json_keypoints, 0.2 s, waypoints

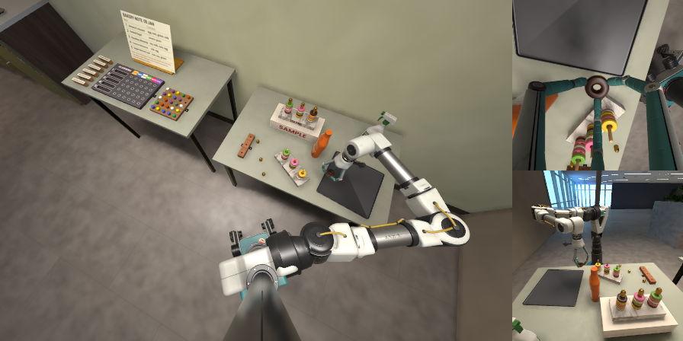R 331 -519 142, 0 0 -100, -39 92 0, 39, tips 0 -27 199, 22 13 199, -21 12 199. Base. Camera 127 -28 1039, 35 -10 -93, -29 -96 -1
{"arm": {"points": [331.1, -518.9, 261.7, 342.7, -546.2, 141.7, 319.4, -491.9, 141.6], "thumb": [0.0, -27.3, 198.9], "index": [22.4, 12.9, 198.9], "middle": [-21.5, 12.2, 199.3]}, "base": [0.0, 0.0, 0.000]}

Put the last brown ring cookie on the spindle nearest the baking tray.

{"arm": {"points": [358.3, -453.6, 283.2, 365.9, -474.7, 163.3, 350.9, -433.2, 163.2], "thumb": [0.0, -19.9, 197.3], "index": [14.0, 7.2, 196.8], "middle": [-12.5, 6.4, 196.9]}, "base": [0.1, 0.3, -0.001]}
